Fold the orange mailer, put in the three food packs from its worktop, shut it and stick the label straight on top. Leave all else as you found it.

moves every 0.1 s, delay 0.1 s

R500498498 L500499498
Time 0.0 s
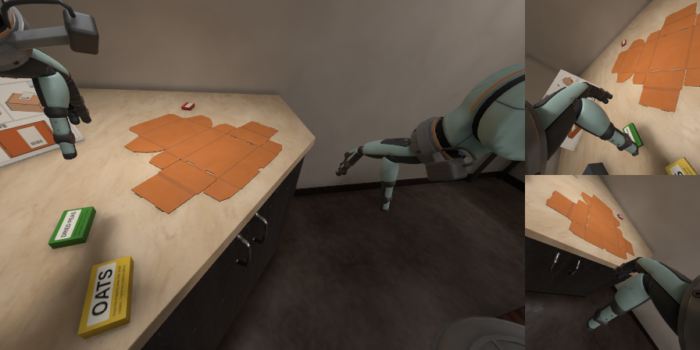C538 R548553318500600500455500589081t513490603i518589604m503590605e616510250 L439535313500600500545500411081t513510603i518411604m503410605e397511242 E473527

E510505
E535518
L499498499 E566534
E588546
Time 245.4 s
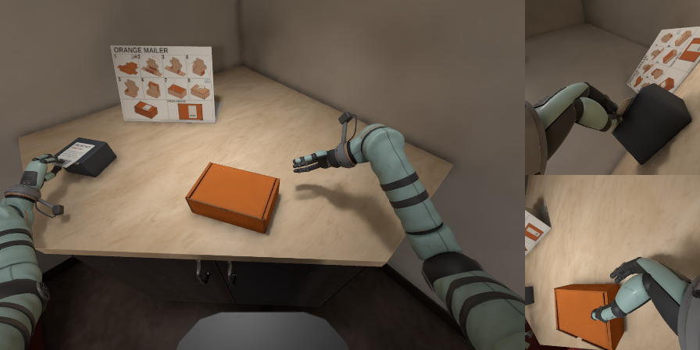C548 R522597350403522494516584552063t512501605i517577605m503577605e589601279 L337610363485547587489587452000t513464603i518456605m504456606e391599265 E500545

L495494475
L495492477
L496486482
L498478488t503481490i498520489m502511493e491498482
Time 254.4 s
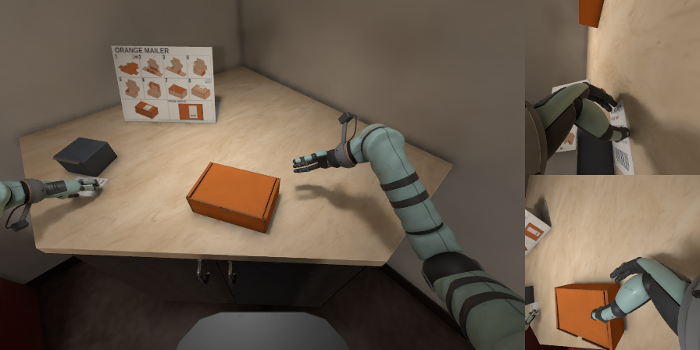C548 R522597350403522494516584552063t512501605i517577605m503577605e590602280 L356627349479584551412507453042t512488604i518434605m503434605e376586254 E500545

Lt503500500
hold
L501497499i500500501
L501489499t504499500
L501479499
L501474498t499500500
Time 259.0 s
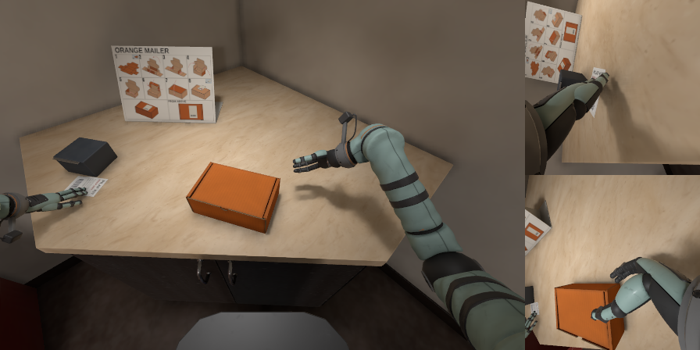C548 R522597350403522494516584552063t512501605i517577605m503577605e590601280 L343632332465593509458492410025t546413562i521379581m503371586e368576240 E500545

L503499492i502501502
L504499493
L503499495i503502502
hold
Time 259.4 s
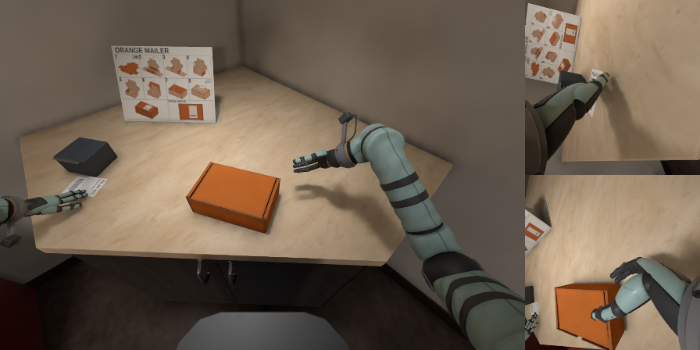C548 R522597350403522494516584552063t512501605i517577605m503577605e590602280 L344632330465593509458492410025t546413562i521378580m503371585e368576238 E500545

hold
hold
R507497499505496496500 L501486499
R513495499510491492500 L503473499i502502502
R515494498512490490500 L511470500499505498500i500500501
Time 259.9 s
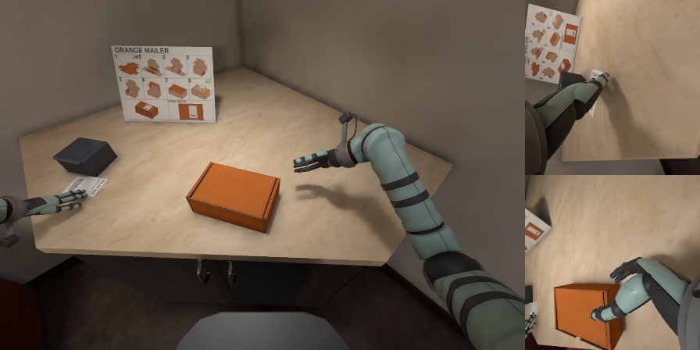C548 R523596350403525493517582555063t512501605i517577605m503577605e591601280 L344630330465593509458492410025t546413562i523380581m504371586e367574237 E500545

R515494498512490490500 L520474502498510495500i499499500
R515494498512490490500 L527479503498514493500
R514494498512490490500 L529481504498515492500i499499499
R514495498512490490500 L530482504497515492500i499499498
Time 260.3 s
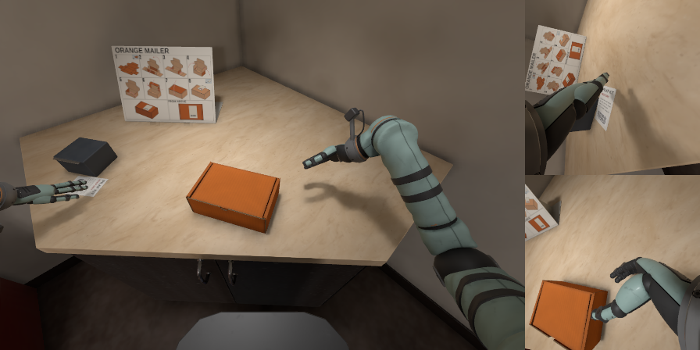C548 R529595350410541484519567571063t512501605i517577605m503577605e594598281 L352619331472595510446493416025t546413562i523379582m504371586e366569238 E500545

R515495498512490490500e503498499 L531482503497516492500
R515494497512490491500 L531482503498516491500
R514494497512490491500 L531482504498516491500i500499499
R514495497512490490500 L531482504497515492500
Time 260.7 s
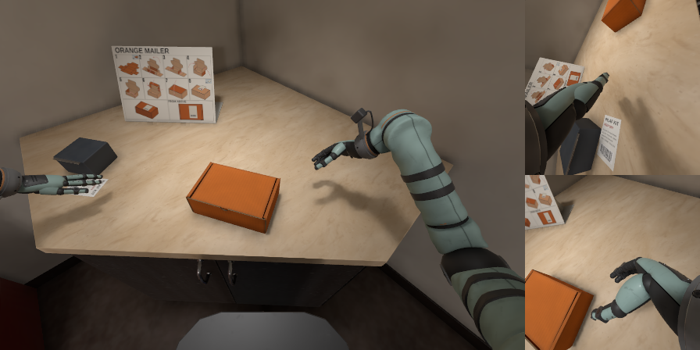C548 R536594349421558480515550585063t512501605i517577605m503577605e597596281 L366612333487598512427498432024t546413562i522380583m504371586e366568242 E500545

R514495497512490490500 L531482504497515492500
R514495497512490490500 L531482504498515491500i500498498
R514494497512490490500 L531483504498516491500
R514494497511490491500 L530483504497516492500
